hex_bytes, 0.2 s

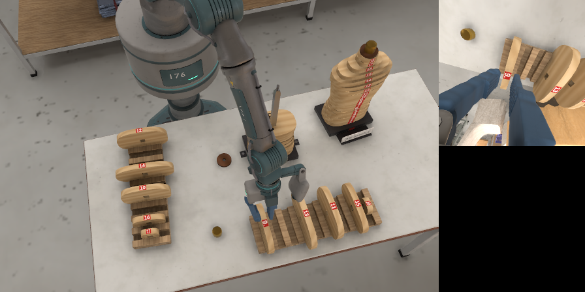R 90 1137 392, 5 97 -25, 98 1 22, 23. Base. Camera 1283, -4 88 48, 100 5 0

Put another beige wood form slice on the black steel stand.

80780C847800800800BD5800800800
